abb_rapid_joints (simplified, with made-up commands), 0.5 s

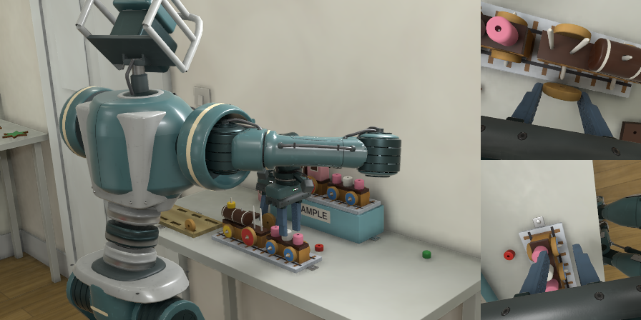R joints 84 58 -99 137 -102 83 -4, 296 -191 112, -1 0 -100, -99 10 1, 35. L joints 76 5 -94 73 93 -88 -117, 415 -30 59, -27 3 -96, 9 100 1, 52. Torso joints 429. Base. Camera -914 -1175 762, 70 66 -29, 67 -74 -6
T_ROB_R: MoveAbsJ [84.4,57.6,-99.4,137.3,-102.0,83.0,-3.6], v10, fine, tool0;
T_ROB_R: g_MoveTo 35.1;
T_ROB_L: MoveAbsJ [76.5,4.7,-94.2,73.4,92.5,-88.4,-116.6], v10, fine, tool0;
T_ROB_L: g_MoveTo 52.1;
Set_torso [428.8];
Set_base [0.0,0.0,0.0];

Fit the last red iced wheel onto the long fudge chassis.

T_ROB_L: MoveAbsJ [75.2,4.7,-94.7,73.2,91.2,-86.8,-116.9], v30, fine, tool0;
T_ROB_L: g_MoveTo 49.6;
